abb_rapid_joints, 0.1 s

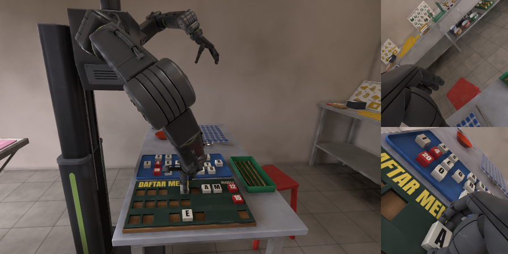R joints 60 57 -120 107 91 -15 -57, 300 -172 34, 0 0 -100, 0 100 0, 32, tips 12 15 105, 20 59 105, 5 59 106, -9 36 47, -18 35 42. L joints 147 60 -127 135 83 -69 73, 429 202 470, 0 0 -100, -100 0 0, 81, tips 13 10 103, 18 -89 104, 3 -90 105, -11 -90 102, -24 -88 86. Torso joints 832. Base. Camera 241 -796 482, 11 94 -32, 99 -11 3
T_ROB_R: MoveAbsJ [59.7,56.6,-119.5,106.5,91.2,-15.5,-56.8], vmax, fine, tool0;
T_ROB_R: g_MoveTo 31.6;
T_ROB_R: Set_thumb [12.0,14.7,104.5];
T_ROB_R: Set_index [19.8,58.9,105.2];
T_ROB_R: Set_middle [5.1,58.8,105.7];
T_ROB_R: Set_ring [-8.5,35.8,46.8];
T_ROB_R: Set_little [-18.3,35.4,42.4];
T_ROB_L: MoveAbsJ [147.2,59.9,-127.3,134.7,83.2,-69.1,72.8], vmax, fine, tool0;
T_ROB_L: g_MoveTo 80.6;
T_ROB_L: Set_thumb [12.6,10.4,103.3];
T_ROB_L: Set_index [17.7,-89.1,104.2];
T_ROB_L: Set_middle [3.3,-89.6,105.2];
T_ROB_L: Set_ring [-10.5,-90.1,102.1];
T_ROB_L: Set_little [-23.7,-87.9,85.7];
Set_torso [832.0];
Set_base [0.0,0.0,0.0];

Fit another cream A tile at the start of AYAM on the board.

T_ROB_R: g_MoveTo 32.6;
T_ROB_R: Set_thumb [12.0,13.7,104.5];
T_ROB_R: Set_index [19.8,59.9,105.2];
T_ROB_R: Set_middle [5.1,59.8,105.7];
T_ROB_R: Set_ring [-8.6,36.0,46.5];
T_ROB_R: Set_little [-17.9,35.0,42.8];
